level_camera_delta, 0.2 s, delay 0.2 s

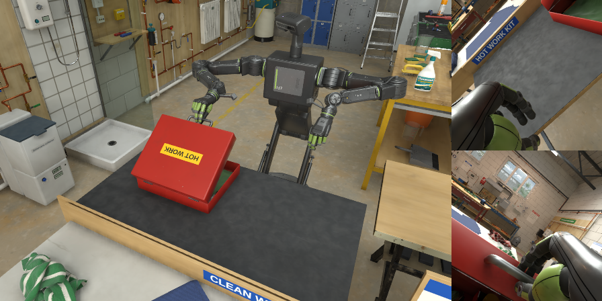R -112 719 1314, -30 74 -60, -35 -67 -66, 9, tips 15 34 125, 23 59 125, 6 59 125, -10 40 66, -22 39 59. L 417 813 1257, 0 100 -1, 59 1 81, 21, tips 15 -29 124, 24 -65 125, 6 -64 125, -10 -40 66, -22 -39 60. Base. Camera 996, 0 56 83, 100 -1 0

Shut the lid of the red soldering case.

R511536522494500503497t500503499i500500500r500500499l500500500 L500500500500500500501t500499500i501500500m500500500r500500500l500500500 B500500500
